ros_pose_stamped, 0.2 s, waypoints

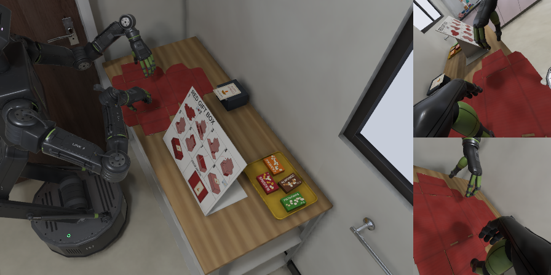R 452 -43 114, 19 10 -98, 84 50 21, 43, tips 15 18 124, 21 77 125, 4 76 125, -12 77 122, -27 79 109. L 535 186 114, -1 0 -100, -22 98 0, 96, tips 15 9 124, 21 -102 126, 4 -102 125, -13 -103 122, -28 -101 104. Base. Camera 284 -1075 1188, 27 55 -79, 91 -41 3
right_pose: {position: {x: 0.4516, y: -0.0425, z: 0.1137}, orientation: {x: 0.491, y: 0.865, z: 0.090, w: 0.056}}
right_gripper: {position: 0.0434}
right_thumb: {thumb_x: 0.0153, thumb_y: 0.0179, thumb_z: 0.1240}
right_index: {index_x: 0.0209, index_y: 0.0765, index_z: 0.1249}
right_middle: {middle_x: 0.0041, middle_y: 0.0762, middle_z: 0.1249}
right_ring: {ring_x: -0.0124, ring_y: 0.0769, ring_z: 0.1218}
right_little: {little_x: -0.0273, little_y: 0.0788, little_z: 0.1095}
left_pose: {position: {x: 0.5350, y: 0.1858, z: 0.1135}, orientation: {x: 0.109, y: -0.994, z: -0.001, w: 0.003}}
left_gripper: {position: 0.0959}
left_thumb: {thumb_x: 0.0150, thumb_y: 0.0088, thumb_z: 0.1241}
left_index: {index_x: 0.0210, index_y: -0.1019, index_z: 0.1255}
left_middle: {middle_x: 0.0040, middle_y: -0.1024, middle_z: 0.1255}
left_ring: {ring_x: -0.0125, ring_y: -0.1029, ring_z: 0.1216}
left_little: {little_x: -0.0283, little_y: -0.1013, little_z: 0.1040}
base: {forward: 0.0000, left: 0.0000, turn_left: 0.000}

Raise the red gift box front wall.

right_pose: {position: {x: 0.4364, y: -0.0255, z: 0.1029}, orientation: {x: 0.508, y: 0.851, z: 0.110, w: 0.073}}
right_gripper: {position: 0.0438}
right_thumb: {thumb_x: 0.0151, thumb_y: 0.0177, thumb_z: 0.1239}
right_index: {index_x: 0.0209, index_y: 0.0767, index_z: 0.1249}
right_middle: {middle_x: 0.0041, middle_y: 0.0765, middle_z: 0.1250}
right_ring: {ring_x: -0.0124, ring_y: 0.0774, ring_z: 0.1217}
right_little: {little_x: -0.0272, little_y: 0.0787, little_z: 0.1095}
left_pose: {position: {x: 0.5350, y: 0.1851, z: 0.0925}, orientation: {x: 0.105, y: -0.994, z: -0.001, w: 0.003}}
left_gripper: {position: 0.0956}
left_thumb: {thumb_x: 0.0151, thumb_y: 0.0088, thumb_z: 0.1242}
left_index: {index_x: 0.0211, index_y: -0.1027, index_z: 0.1252}
left_middle: {middle_x: 0.0040, middle_y: -0.1022, middle_z: 0.1255}
left_ring: {ring_x: -0.0126, ring_y: -0.1029, ring_z: 0.1215}
left_little: {little_x: -0.0283, little_y: -0.1014, little_z: 0.1042}
base: {forward: -0.0001, left: 0.0001, turn_left: 0.000}
